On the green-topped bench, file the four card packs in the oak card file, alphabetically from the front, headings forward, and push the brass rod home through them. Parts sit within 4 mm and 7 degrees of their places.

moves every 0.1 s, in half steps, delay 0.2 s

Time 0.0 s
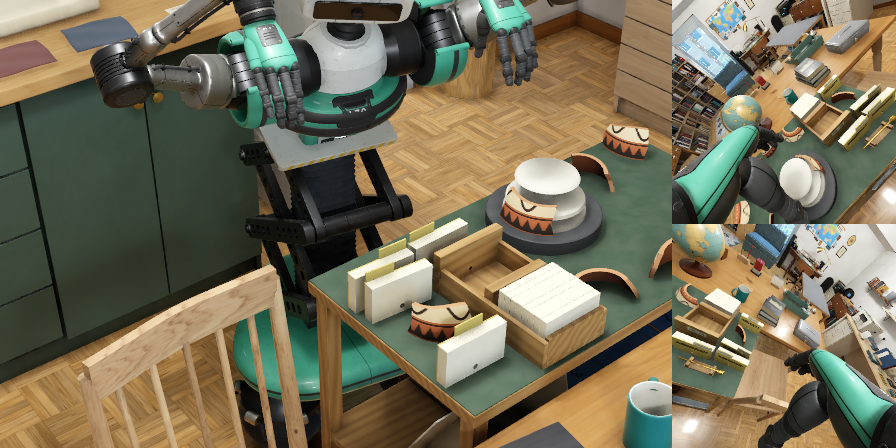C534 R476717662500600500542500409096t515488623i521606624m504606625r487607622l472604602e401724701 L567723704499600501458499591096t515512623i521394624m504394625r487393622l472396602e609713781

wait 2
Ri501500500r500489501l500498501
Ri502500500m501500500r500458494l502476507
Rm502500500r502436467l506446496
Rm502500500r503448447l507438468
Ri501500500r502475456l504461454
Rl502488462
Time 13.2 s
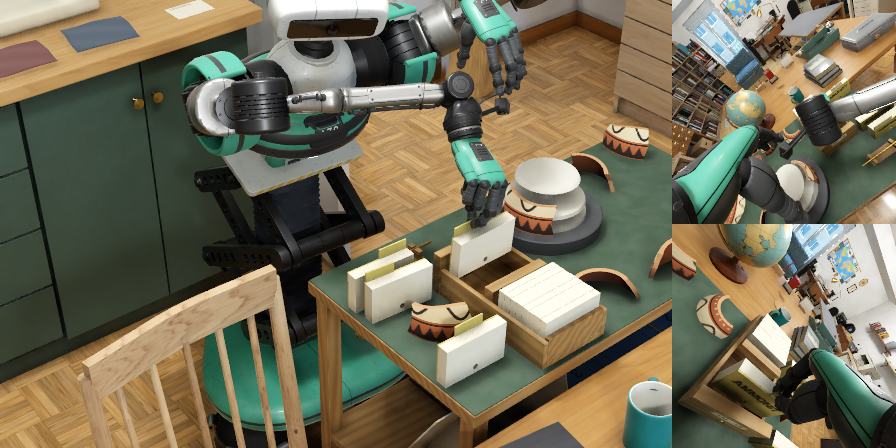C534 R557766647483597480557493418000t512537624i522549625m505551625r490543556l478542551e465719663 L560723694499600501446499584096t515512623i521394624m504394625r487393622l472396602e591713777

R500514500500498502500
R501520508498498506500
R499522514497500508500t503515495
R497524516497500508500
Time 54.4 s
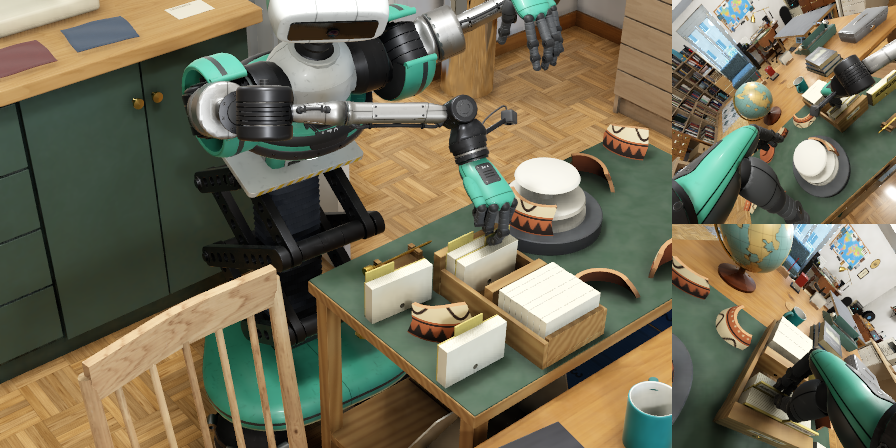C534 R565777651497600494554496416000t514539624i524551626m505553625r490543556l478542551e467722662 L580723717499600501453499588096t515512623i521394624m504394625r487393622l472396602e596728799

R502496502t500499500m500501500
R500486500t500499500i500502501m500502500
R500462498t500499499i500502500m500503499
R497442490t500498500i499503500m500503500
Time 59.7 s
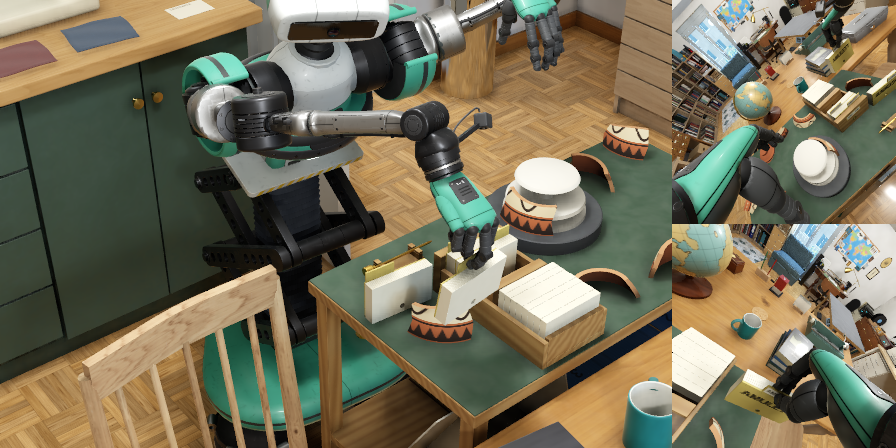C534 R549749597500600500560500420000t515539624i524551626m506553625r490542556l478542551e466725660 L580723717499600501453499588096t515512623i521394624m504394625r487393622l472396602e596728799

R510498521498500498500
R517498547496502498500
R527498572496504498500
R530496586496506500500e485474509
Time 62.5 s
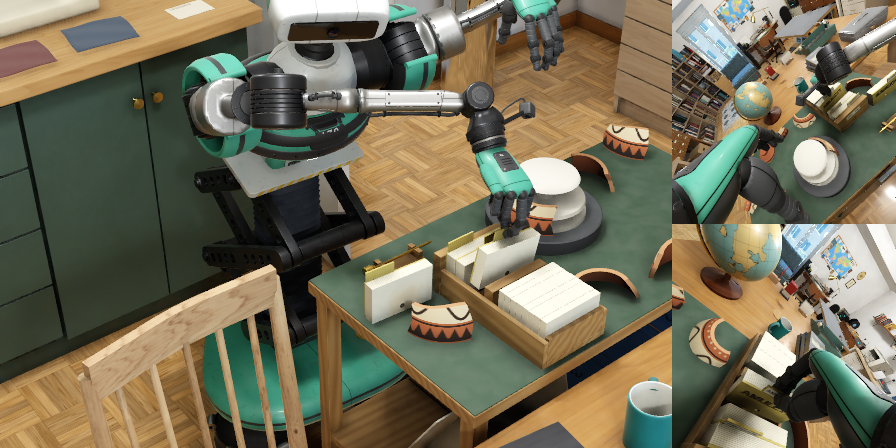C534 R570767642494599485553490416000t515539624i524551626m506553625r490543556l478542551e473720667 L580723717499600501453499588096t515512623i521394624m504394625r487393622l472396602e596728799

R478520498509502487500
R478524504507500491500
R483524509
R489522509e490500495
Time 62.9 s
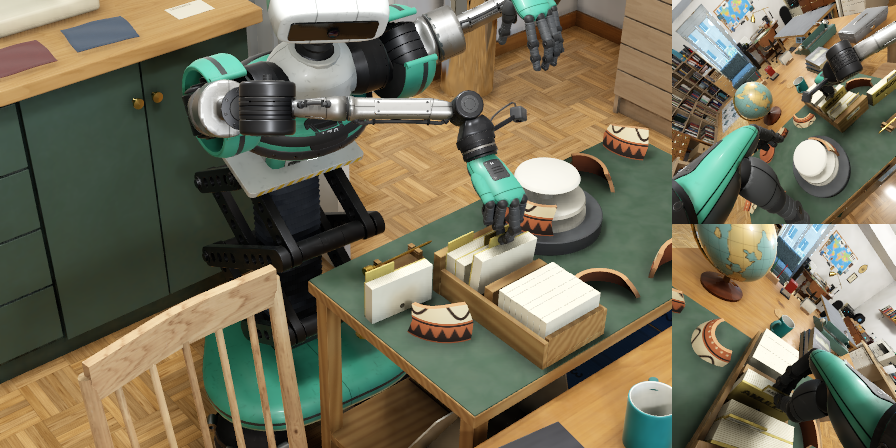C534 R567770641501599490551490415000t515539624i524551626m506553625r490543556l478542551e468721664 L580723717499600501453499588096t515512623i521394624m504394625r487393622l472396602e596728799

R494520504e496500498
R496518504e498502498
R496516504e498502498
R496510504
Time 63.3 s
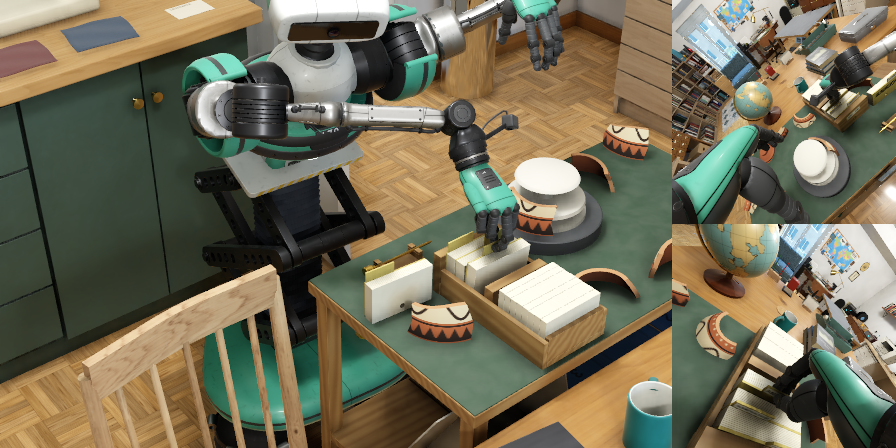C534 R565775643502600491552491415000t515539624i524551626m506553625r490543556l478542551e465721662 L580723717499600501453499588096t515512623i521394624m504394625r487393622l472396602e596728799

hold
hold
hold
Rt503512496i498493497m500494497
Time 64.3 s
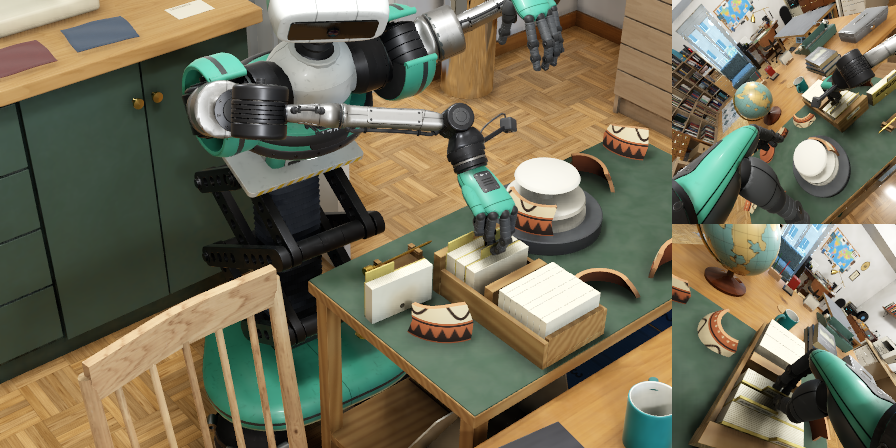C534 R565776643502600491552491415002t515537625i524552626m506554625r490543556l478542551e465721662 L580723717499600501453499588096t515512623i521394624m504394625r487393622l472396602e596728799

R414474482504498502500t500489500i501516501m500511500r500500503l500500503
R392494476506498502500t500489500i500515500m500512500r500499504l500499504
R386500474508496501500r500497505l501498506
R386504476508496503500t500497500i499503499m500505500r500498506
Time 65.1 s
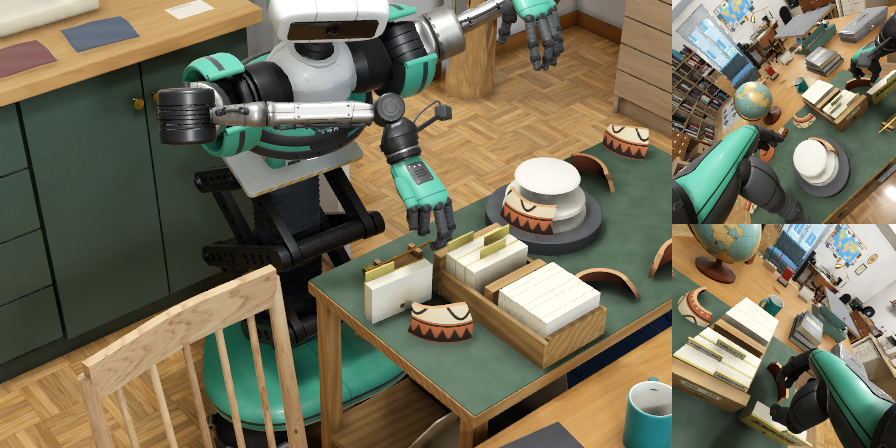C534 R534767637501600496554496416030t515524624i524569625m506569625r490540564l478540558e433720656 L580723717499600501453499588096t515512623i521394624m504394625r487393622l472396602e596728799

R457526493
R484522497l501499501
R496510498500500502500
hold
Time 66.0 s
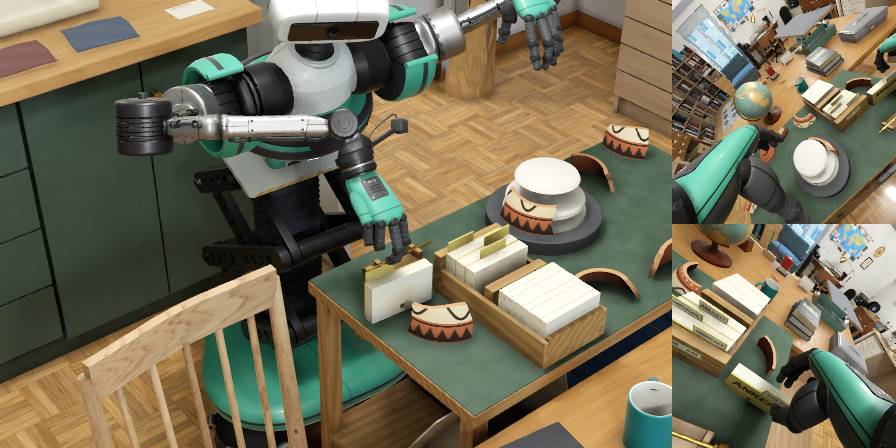C534 R518772634500600500555500416030t515524624i524569625m506570625r490540566l479539560e417725657 L580723717499600501453499588096t515512623i521394624m504394625r487393622l472396602e596728799

R500498500
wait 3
R500516500t500505500i500496500m500496500
R502534500
R502542500t500505500i500495500m500496500
R500534500t500505500i500495500m500495500
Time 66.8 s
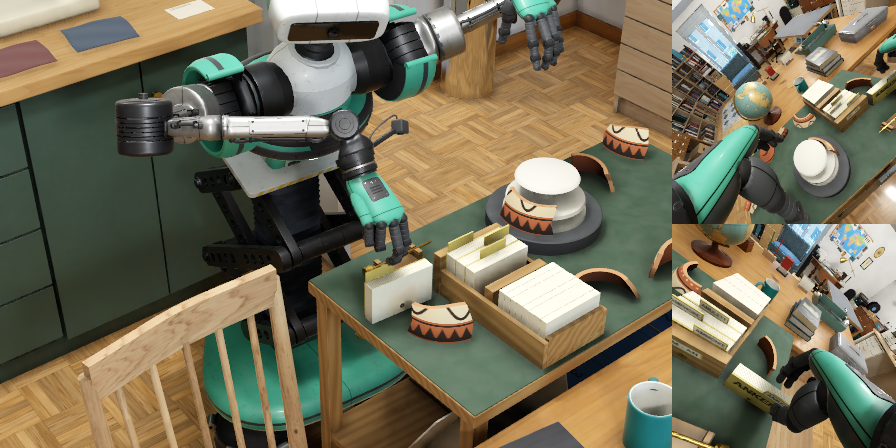C534 R518773634500600500555500416026t515527625i524567625m506568625r490540566l479539560e418725656 L580723718499600501453499588096t515512623i521394624m504394625r487393622l472396602e596728799

R500520500t500504500i500495500
Rt500505500i500495500m500495500
Rt500505500i500495500m500495500
Rt500505500i500495500m500495500
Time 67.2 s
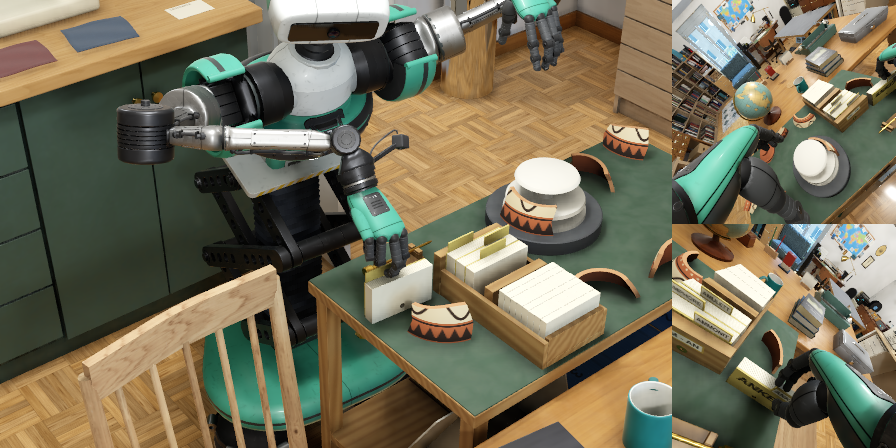C534 R518779634500600500555500416015t515532625i524561625m506562625r490540566l479539560e418727655 L580723717499600501453499588096t515512623i521394624m504394625r487393622l472396602e596728799

Rt500505500i500495500m500495500
Rt500505500i500495500m500495500
Rt500505500i500494500m500495500
Rt500502500i500499500m500495500
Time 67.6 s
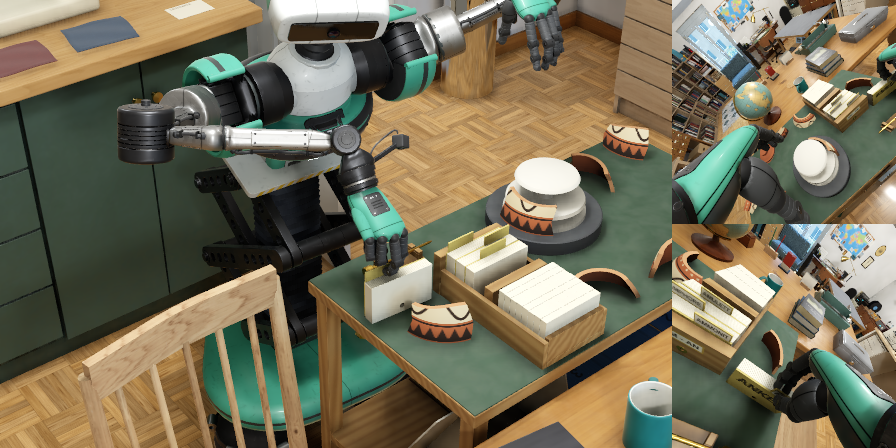C534 R518779634500600500555500416003t515538625i524556626m506556625r490540566l479539560e418727655 L580723717499600501453499588096t515512623i521394624m504394625r487393622l472396602e596728799

Rt500506498i499497499m500499499l500500499
Rt501513495i498495497m499497497r500500498l500500498
Rt502519492i498492496m499494495r500500497l501500497
Ri498491496
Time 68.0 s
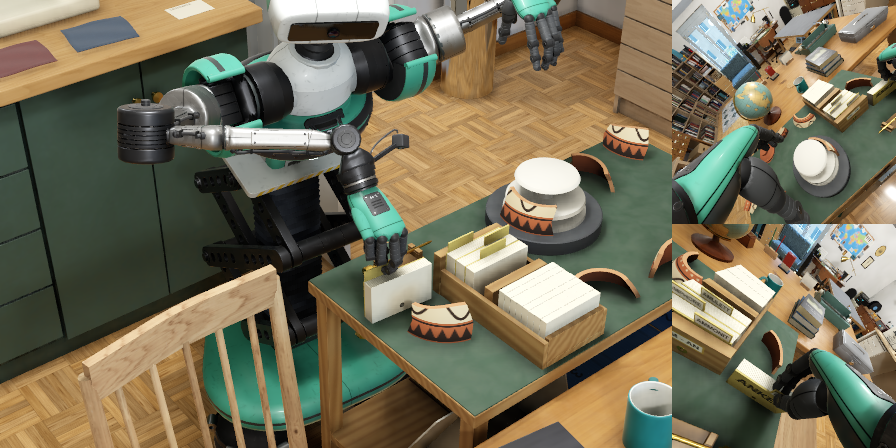C534 R518779634500600500555500416000t515539625i524554626m507554626r490540566l479539559e418727655 L580723717499600501453499588096t515512623i521394624m504394625r487393622l472396602e596728799

Rm500492496r500500497l501501497
R498496500t502516494r500500497
R498486500l500500498
R500470500r500500497l500500498
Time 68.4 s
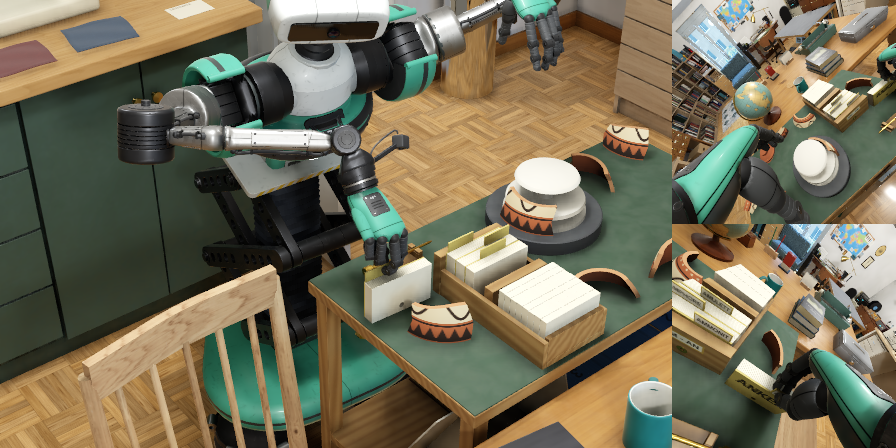C534 R518779634500600500555500416000t515541624i525554625m507554625r490540562l479539556e418727655 L580723717499600501453499588096t515512623i521394624m504394625r487393622l472396602e596728799

R500450500
R500432502r500501497l500501498e501474510
R500414500e501466514
R500404500
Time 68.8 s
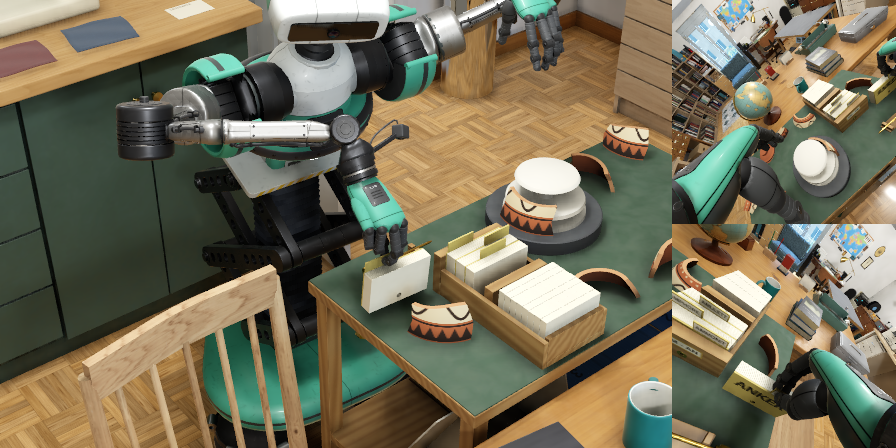C534 R518773634500600500555500416000t515541624i525554625m507554625r490540559l479540554e418726656 L580723717499600501453499588096t515512623i521394624m504394625r487393622l472396602e596728799

R500410500r499501498l500501498
R500422500
R500440500
R498458500r500502499l500501499
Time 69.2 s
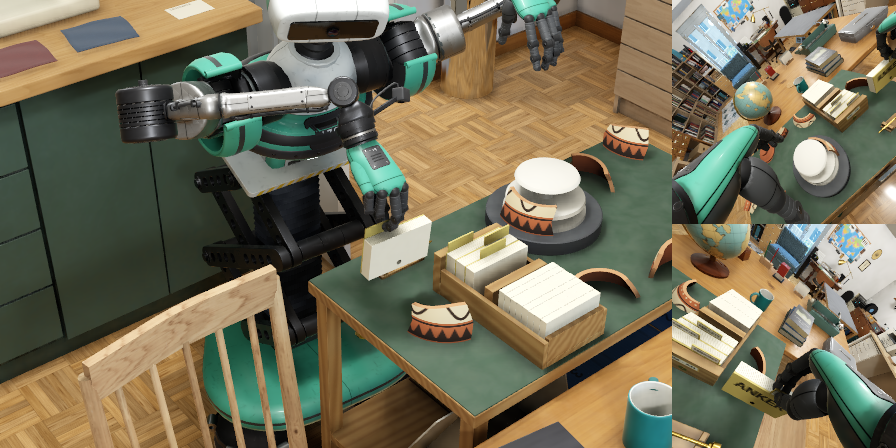C534 R518755634500600500555500416000t515541624i525554625m507554625r490541557l479541552e419720658 L580723717499600501453499588096t515512623i521394624m504394625r487393622l472396602e596728799

R500476502
hold
R500498500
hold
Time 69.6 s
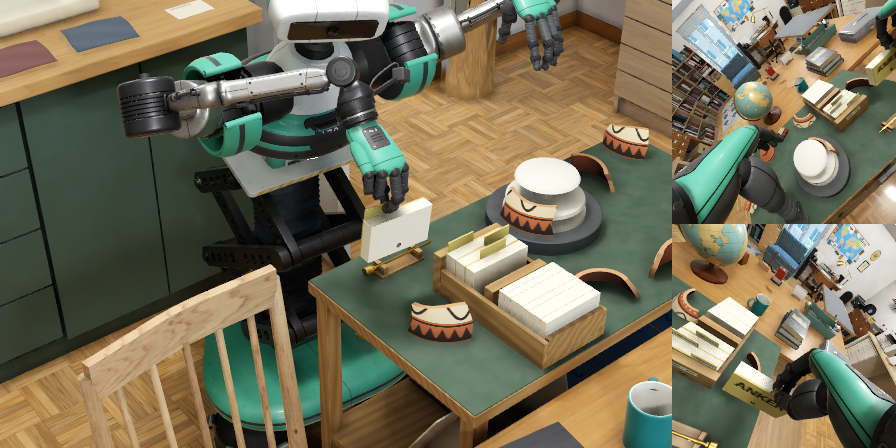C534 R518748634500600500555500416000t515541624i525554625m507554625r490543556l478542550e420718659 L580723717499600501453499588096t515512623i521394624m504394625r487393622l472396602e596728799

hold
hold
hold
R498500500
hold
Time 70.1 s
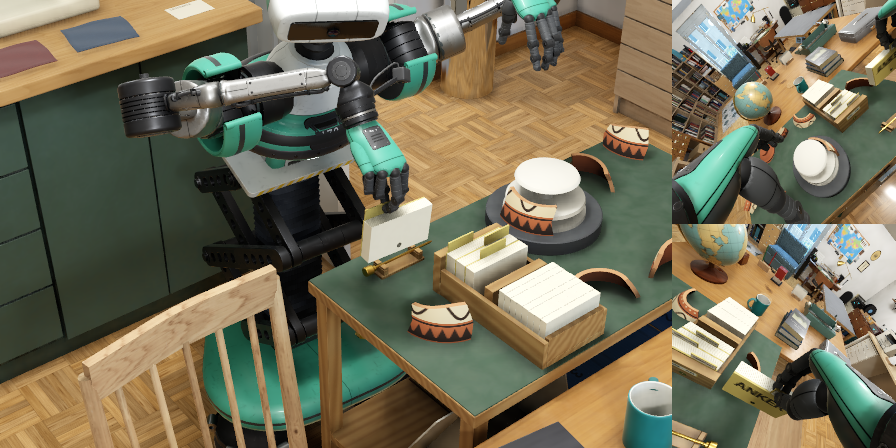C534 R518748634500600500555500416000t515541624i525554625m507554625r490543556l478542550e420717659 L580723717499600501453499588096t515512623i521394624m504394625r487393622l472396602e596728799

hold
hold
R524498502500498498500
R552498502
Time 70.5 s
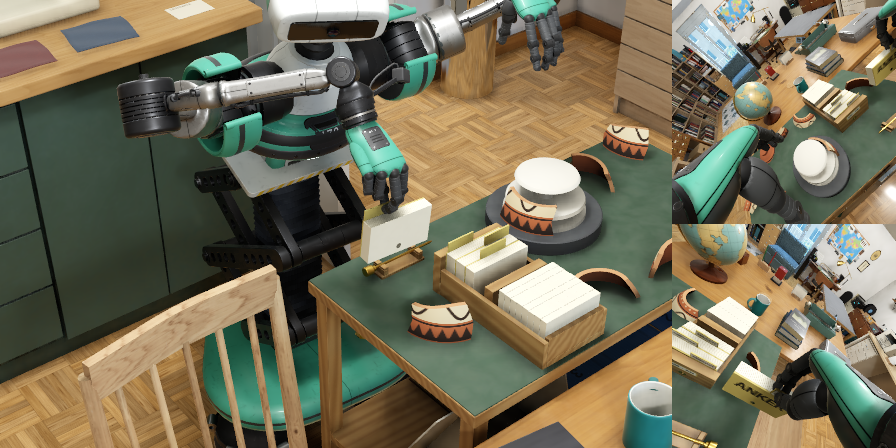C534 R518748634500600500555500416000t515541624i525554625m507554625r490543556l478542550e420718659 L580723717499600501453499588096t515512623i521394624m504394625r487393622l472396602e596728799

R582498502498498498500e572480501
R598498503498498498500e586480504
R607498504498498496500e595484507
R607496506496498496500
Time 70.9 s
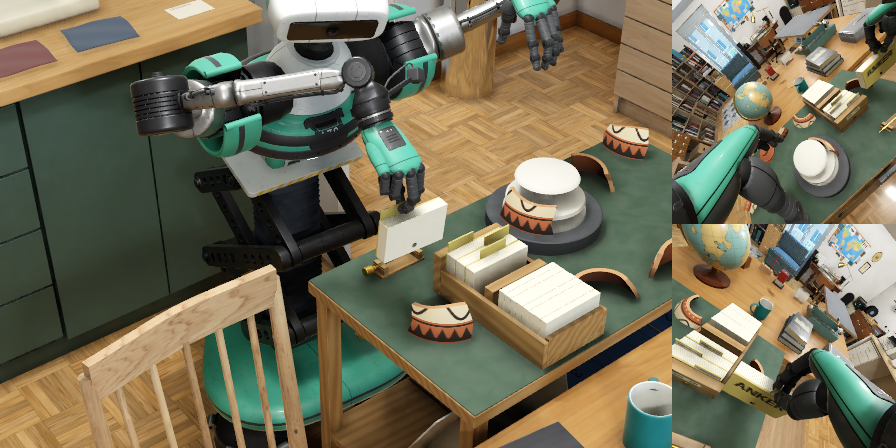C534 R527748634501600500556499417000t515541624i525554625m507554625r490543556l478542550e428716659 L580723717499600501453499588096t515512623i521394624m504394625r487393622l472396602e596728799

R607498504496498496500
R605500504496496496500
R600508503
R588520504498498496500t503516494
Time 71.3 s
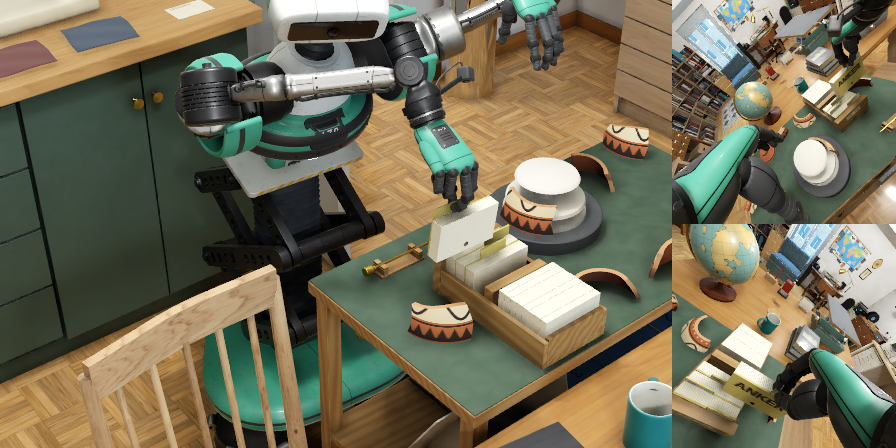C534 R548748634502600498557497418000t515541624i525554625m507554625r490543556l478542550e448714661 L580723717499600501453499588096t515512623i521394624m504394625r487393622l472396602e596728799

R556532502
R524538500498500496500
R502526500
hold
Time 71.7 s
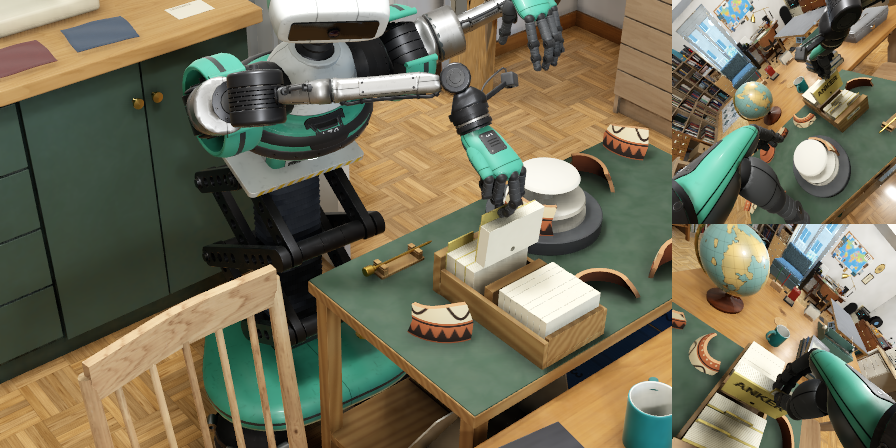C534 R566752635503600497558496419000t516541624i525554625m507554625r490543556l478542550e464717664 L580723717499600501453499588096t515512623i521394624m504394625r487393622l472396602e596728799

R498498500
hold
hold
R498510498500498498500
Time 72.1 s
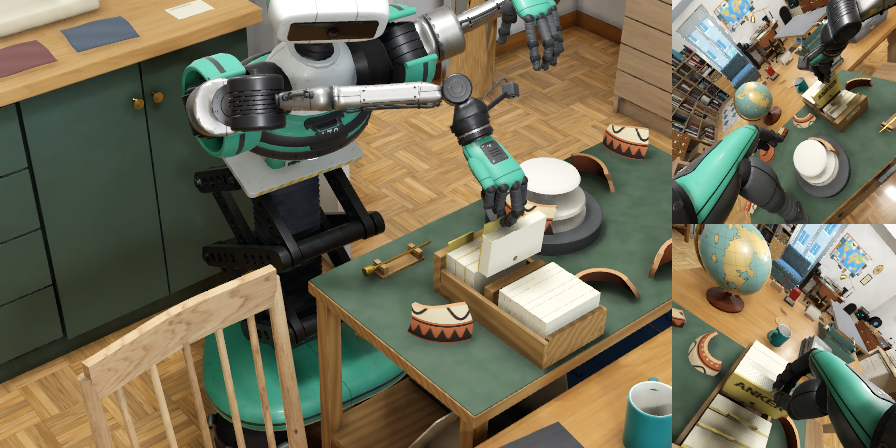C534 R566756635504600497558495419000t516541624i525554625m507554625r490543556l478542550e464718663 L580723717499600501453499588096t515512623i521394624m504394625r487393622l472396602e596728799

R498520496498498496500
R496522496
R496512500
R491504509
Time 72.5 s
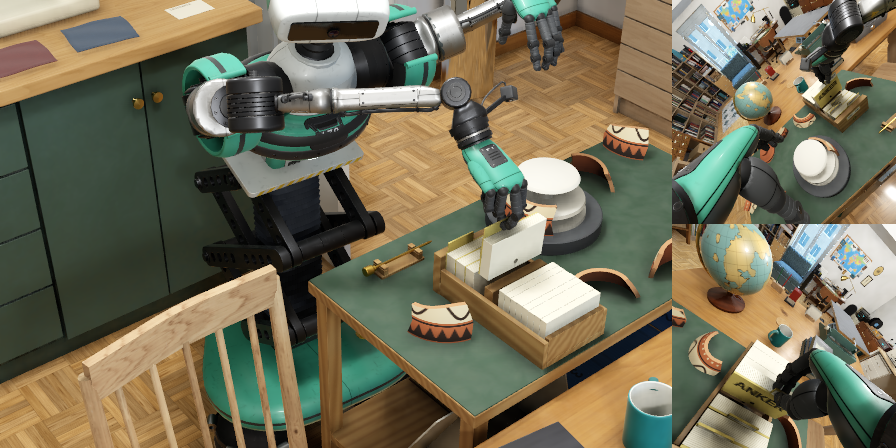C534 R566758634505600496559494419000t516541624i525554625m507554625r490543556l478542550e463719662 L580723717499600501453499588096t515512623i521394624m504394625r487393622l472396602e596728799

R485502517
R487506513
R492516507498498500500
R504522506492498505500
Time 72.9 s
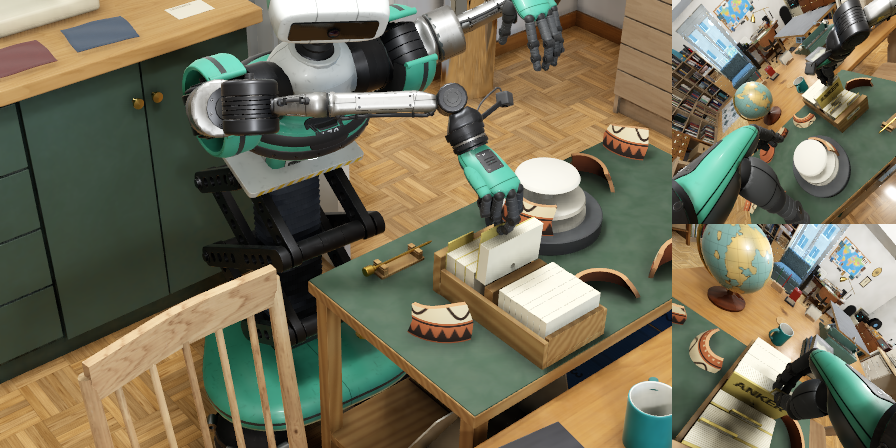C534 R565760636506600496559493419000t516541624i525554625m507554625r490543556l478542550e461719661 L580723717499600501453499588096t515512623i521394624m504394625r487393622l472396602e596728799

R511522509487500509500
R513518511487500509500
R511516507490500507500
R508510505
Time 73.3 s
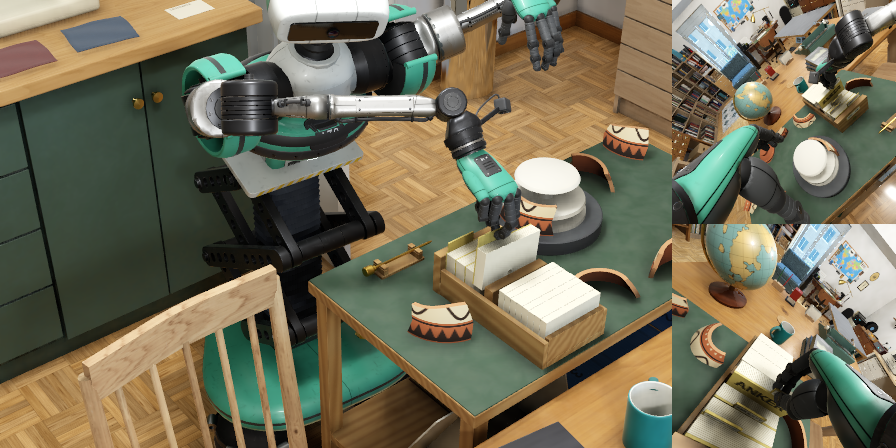C534 R565764637503600491560491420000t516541624i525554625m507554625r490543556l478542550e462719662 L580723717499600501453499588096t515512623i521394624m504394625r487393622l472396602e596728799

R508506505
R500506500504500494500
R492512495507500489500
R485520491509500487500e469506482
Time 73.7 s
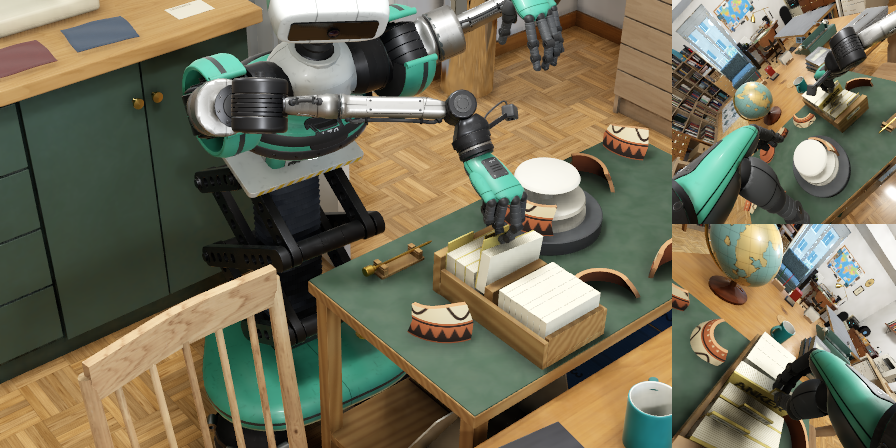C534 R567767638500599487560489421000t516541624i525554625m507554625r490543556l478542550e465719663 L580723717499600501453499588096t515512623i521394624m504394625r487393622l472396602e596728799

R487526493509500489500
R492528495
R496532496
R498530498
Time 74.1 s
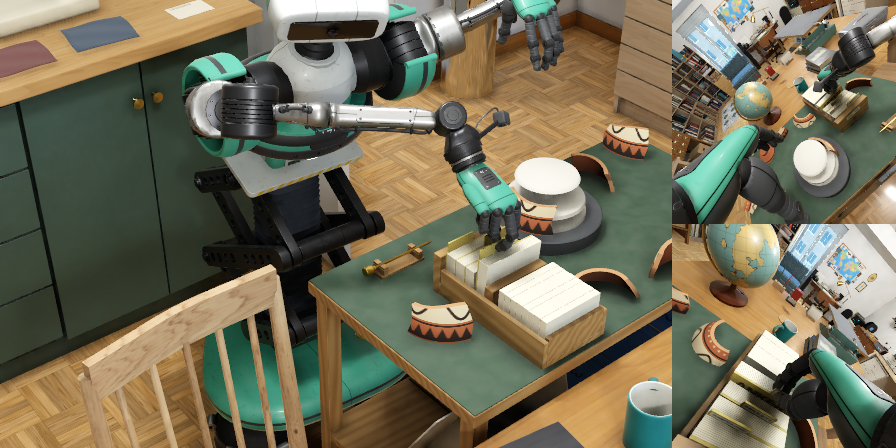C534 R565771637507599492559489420000t516541624i525554625m507554625r490543556l478542550e460721660 L580723717499600501453499588096t515512623i521394624m504394625r487393622l472396602e596728799

R498524500
R498512500
hold
R500506500
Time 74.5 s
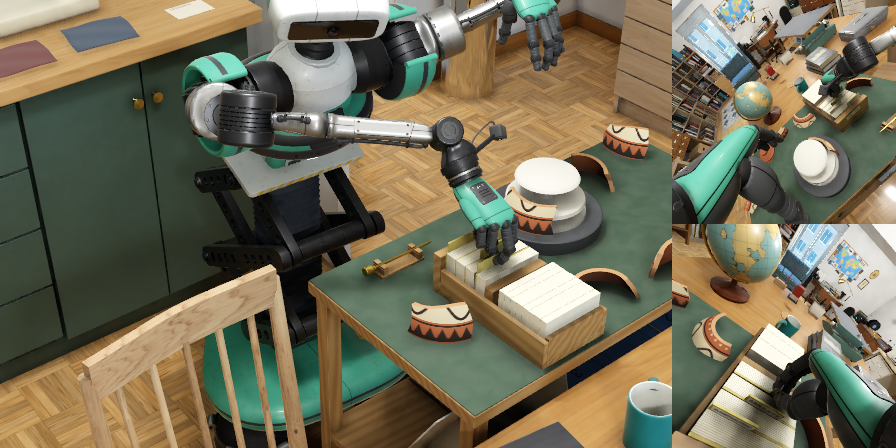C534 R565777636508599493559489420000t516541624i525554625m507554625r490543556l478542550e460723659 L580723717499600501453499588096t515512623i521394624m504394625r487393622l472396602e596728799

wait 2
Rt502508497i498495498m499496498
R500504500t500499500i500499500m500499500
R500498500i500501500m500501500
R500488500t500499500i500502500m500502500
R496462502t500499500i500503500m500503500
R484440505t500498500i500503500m500503500
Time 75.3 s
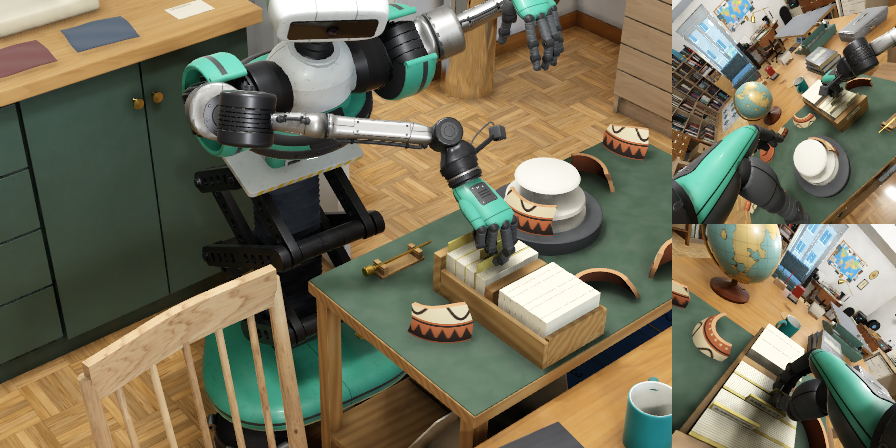C534 R564777636508599493559489420000t515539624i525554626m507555625r490543556l478542550e460723659 L580723718499600501453499588096t515512623i521394624m504394625r487393622l472396602e596728799

R449450518502500502500t500491500i500508500m500508500r500498504l500498503
R414480528504500504500t500486500i500513500m500513500l500499503
R392500534504500506500t500482500i499515500m499517500r500498507l501498506
R388506536504498506500i499512500m499512500r500499505l501499503e401488493
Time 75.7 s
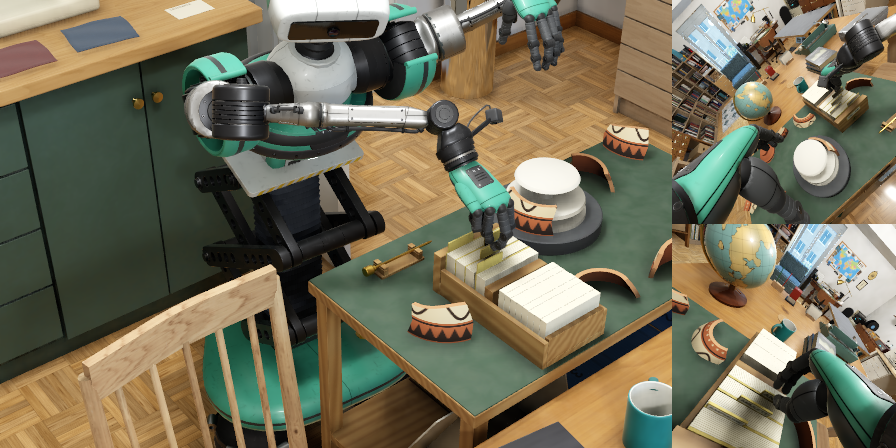C534 R561768638508599493559490420008t515536624i525559626m507559625r490543556l478542551e456720659 L580723718499600501453499588096t515512623i521394624m504394625r487393622l472396602e596728799

R390512538504498506500r500499504l501498503
R394518538506498506500i500503500r500500502l501499503
R398530535507500508500r500500502
R404540531r500500502l500500502
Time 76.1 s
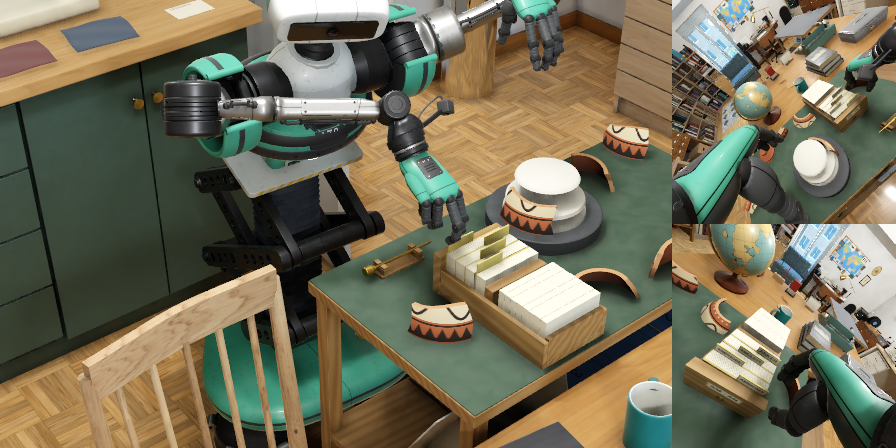C534 R539769645505600495560493420041t515519624i524574625m506575625r490540563l479539556e436717657 L580723717499600501453499588096t515512623i521394624m504394625r487393622l472396602e596728799

R414552528504500506500
R426556525r500500501l500500501
R441550520502500506500e454522503
R459538515502500504500e468514504
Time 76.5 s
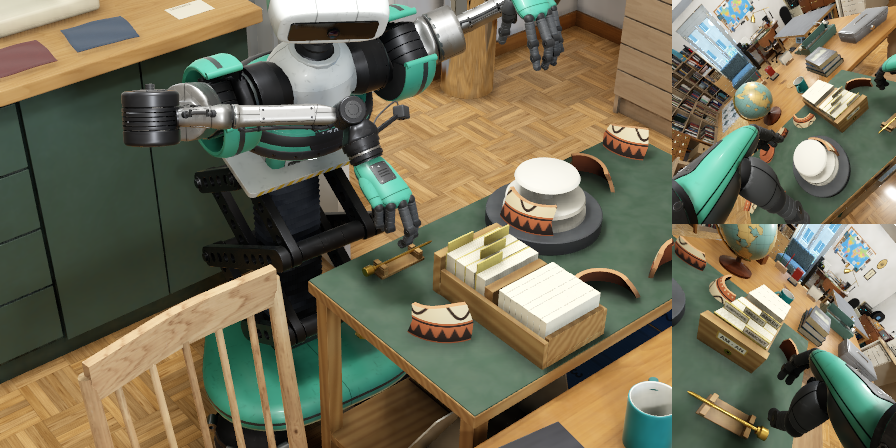C534 R520776651503600498560497420042t515518624i524575626m506576625r490540565l479539559e419722657 L580723717499600501453499588096t515512623i521394624m504394625r487393622l472396602e596728799

R479520510
hold
hold
hold
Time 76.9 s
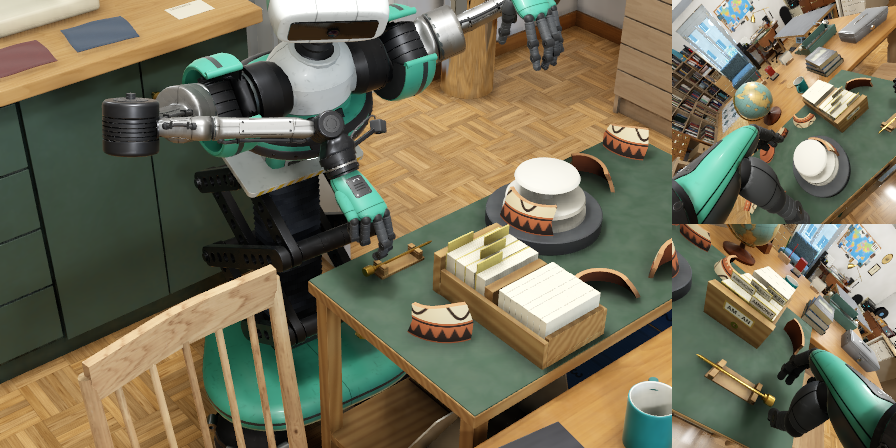C534 R511784655501600500560499420042t515518624i524575626m506576625r490540566l479539559e411726658 L580723717499600501453499588096t515512623i521394624m504394625r487393622l472396602e596728799

R500514498500498502500t500506500i500494500m500495500
R500528498t500511500i500488500m500490500
R500542498t500512500i500488500m500489500
R502546500500498500500t500504500i500494500m500494500
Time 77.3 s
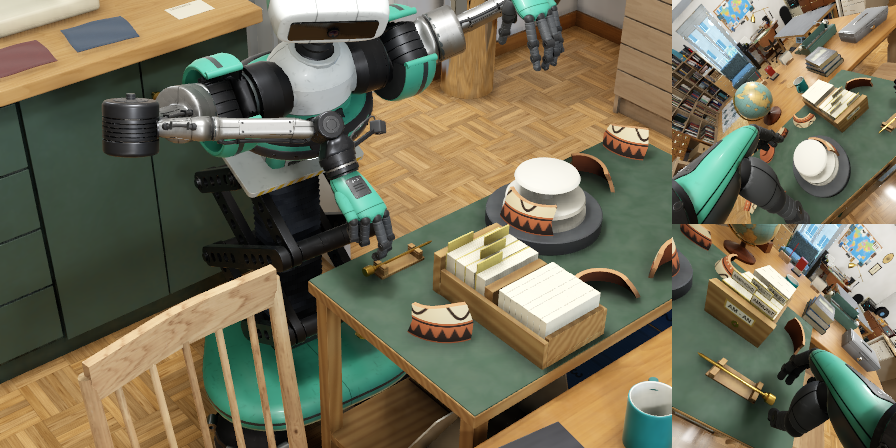C534 R511785655500600500560500420041t515519624i524574626m506575625r490540566l479539559e412726658 L580723717499600501453499588096t515512623i521394624m504394625r487393622l472396602e596728799

R502542500t500504500i500497500m500496500
R500530500t500501499i500498499m500499500
R500516500t500508498i499495499m500497499r500500498l500501499
R500506500t500500499i500499500m500500501r499500500l500501500
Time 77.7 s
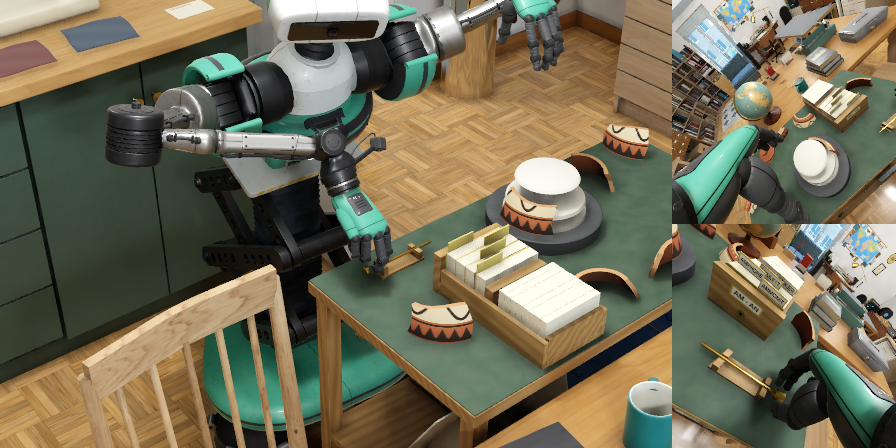C534 R511794655499600500561500421021t515529624i524563626m506565625r490540566l479539559e413729656 L580723717499600501453499588096t515512623i521394624m504394625r487393622l472396602e596728799

Rt500505499i499497499m500497499r500500499l500500499
Rt501510497i499495498m500495498r500500497l500500498
Rt501515496i499493498m500493497l501500497
Rt501513496r500500497
